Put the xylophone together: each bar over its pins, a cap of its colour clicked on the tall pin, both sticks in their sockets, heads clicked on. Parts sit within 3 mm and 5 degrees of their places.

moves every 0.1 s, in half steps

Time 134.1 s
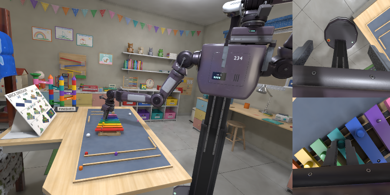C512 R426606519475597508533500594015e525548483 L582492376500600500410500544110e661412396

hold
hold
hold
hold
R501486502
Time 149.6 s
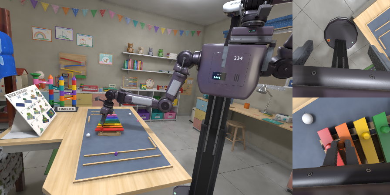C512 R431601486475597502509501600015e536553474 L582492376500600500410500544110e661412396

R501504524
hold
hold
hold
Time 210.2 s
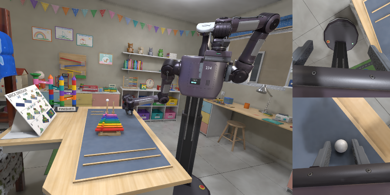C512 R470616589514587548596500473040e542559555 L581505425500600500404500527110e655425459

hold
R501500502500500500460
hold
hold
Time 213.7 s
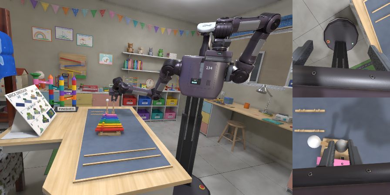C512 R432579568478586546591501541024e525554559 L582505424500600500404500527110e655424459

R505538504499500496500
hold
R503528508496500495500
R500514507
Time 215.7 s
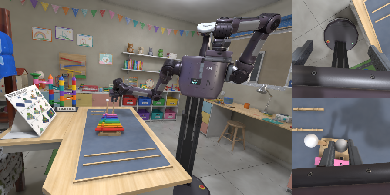C512 R432581568479586546591500542024e525554558 L581505425500600500404500527110e655425459

hold
hold
hold
R503496500
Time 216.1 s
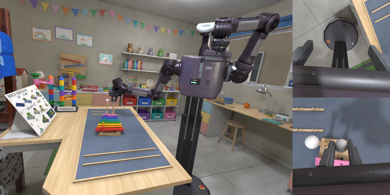C512 R432581569480586546591500541024e525554558 L581505425500600500404500527110e655425459

hold
R501498502
hold
hold
hold
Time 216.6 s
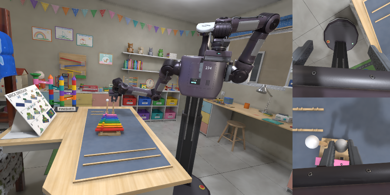C512 R432581568480587546591500541024e525554558 L581505425500600500404500527110e655425459

R504498502500500500516
hold
hold
hold
hold
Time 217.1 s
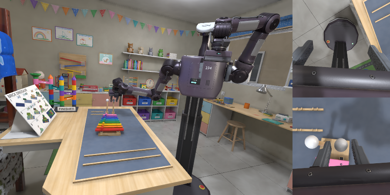C512 R432581569480587546591499541040e525554558 L581505425500600500404500527110e655425459

hold
R501492502
R501482502
R502472499489500496500
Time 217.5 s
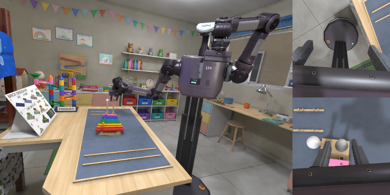C512 R432579569480587545591499541040e525553559 L581505425500600500404500527110e655425459

R506466495472500489500
R506470495464500485500
R502478499466500485500e458514457
R500488503477500490500e468512461
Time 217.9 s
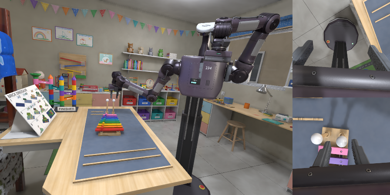C512 R432573568490597522591500542040e518556551 L581505425500600500404500527110e655425459

Re487506480
hold
hold
hold
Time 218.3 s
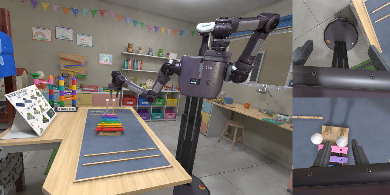C512 R432573568491597521591500542040e516557549 L581505425500600500404500527110e655425459

R502498503
R502498503500500500460
hold
hold
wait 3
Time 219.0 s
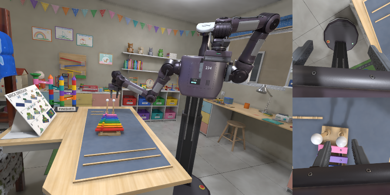C512 R432573568491597521591500542040e516557549 L581505425500600500404500527110e655425459

hold
hold
hold
hold
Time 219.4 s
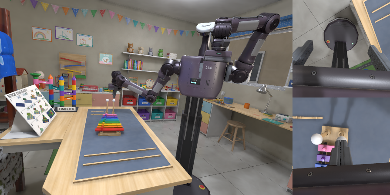C512 R432573568491597521591500542000e516557549 L581505425500600500404500527110e655425459

hold
hold
R503500500
R503508500
R501516502
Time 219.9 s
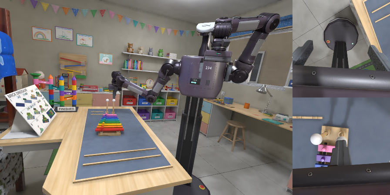C512 R432574568491597521591500542000e517557549 L581505425500600500404500527110e655425459

R501520502
R503520500
R506530501
R507540500
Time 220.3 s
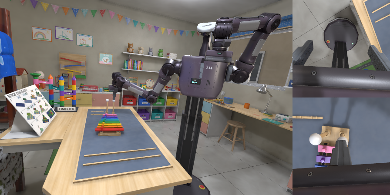C512 R433576567489597521591501542000e517558547 L582505424500600500404500527110e655424459

R507542502498502497500
hold
hold
hold
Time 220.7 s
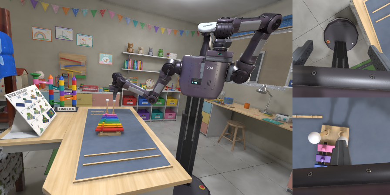C512 R433576567489597521591502541000e518559547 L582505424500600500404500527110e655424459

R500540507
hold
R500538507
R500526507
R499512508
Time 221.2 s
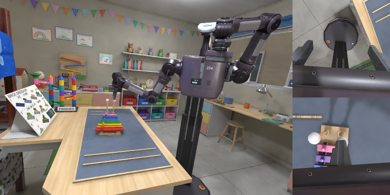C512 R433576567490597521591501541000e517559547 L582505424500600500404500527110e655425459

R498498507
R498486504
R501484502
R506488501
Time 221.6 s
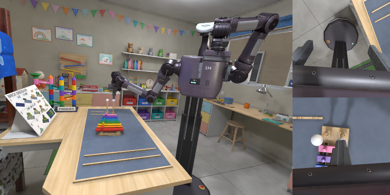C512 R432574568491597520591500541000e516558548 L580505425500600500404500527110e655425459

hold
hold
hold
hold
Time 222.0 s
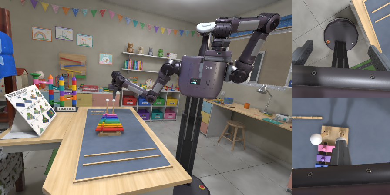C512 R432574568491597520591500541000e517558548 L581505425500600500404500527110e655425459

hold
hold
hold
R503484500500500500540e496504491
